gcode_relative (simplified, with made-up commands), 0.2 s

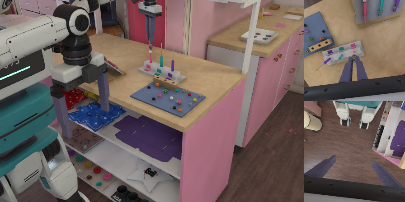R 371 37 235, 0 0 -100, 0 100 0, 128. L 76 780 181, 0 0 -100, -95 32 0, 13. Base. Camera 853 -380 665, -47 71 -52, 84 55 -1

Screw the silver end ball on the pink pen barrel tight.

T2 G91 G1 X0.0 Y0.0 Z0.0 A0.0 B0.0 C0.0 S27.6
